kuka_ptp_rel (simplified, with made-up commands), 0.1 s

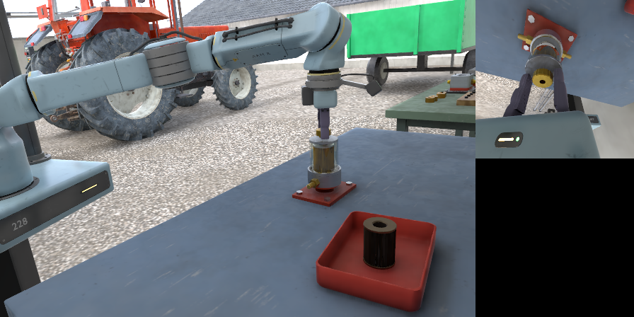R joints 139 -83 90 42 45 118 122, 709 272 140, -1 0 -100, 30 -95 0, 37. Torso joints 585. Base. Camera 850 -453 324, -41 86 -30, 91 40 -9

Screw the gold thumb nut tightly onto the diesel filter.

PTP_REL {A1 0.74, A2 0.47, A3 1.95, A4 -1.89, A5 -1.12, A6 -0.98, A7 -10.44}
